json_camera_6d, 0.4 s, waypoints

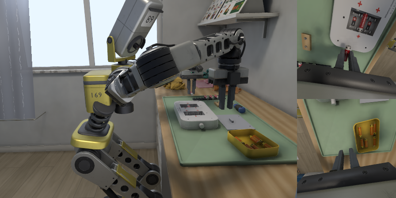R 252 20 725, 2 96 27, 99 -6 14, 17. L 227 -39 1183, 3 96 27, -100 4 -4, 13. Base. Camera 383, -2 -96 -27
{"right": {"position": [0.252, 0.020, 0.725], "rotation": [-0.153, -0.262, 0.953, 0.988, -0.062, 0.141], "gripper": 0.017}, "left": {"position": [0.227, -0.039, 1.183], "rotation": [0.045, 0.270, -0.962, -0.999, 0.041, -0.035], "gripper": 0.013}, "base": [0.000, 0.000, 0.000]}

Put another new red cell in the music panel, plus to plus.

{"right": {"position": [0.252, 0.020, 0.725], "rotation": [-0.152, -0.263, 0.953, 0.988, -0.061, 0.141], "gripper": 0.017}, "left": {"position": [0.181, -0.011, 1.106], "rotation": [0.017, 0.270, -0.963, -1.000, 0.027, -0.011], "gripper": 0.000}, "base": [0.000, 0.000, 0.000]}
